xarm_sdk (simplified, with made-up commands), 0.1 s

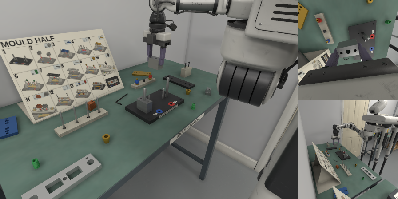R 656 -158 169, 0 0 -100, -100 -7 0, 56. Base. Camera 137 403 418, 60 -62 -51, -70 -71 4
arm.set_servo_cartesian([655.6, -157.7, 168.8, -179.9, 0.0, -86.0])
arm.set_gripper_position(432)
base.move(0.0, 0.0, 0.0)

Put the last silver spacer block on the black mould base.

arm.set_servo_cartesian([604.7, -159.5, 165.8, -180.3, 0.3, -87.0])
arm.set_gripper_position(355)
base.move(-0.3, 0.1, 0.0)
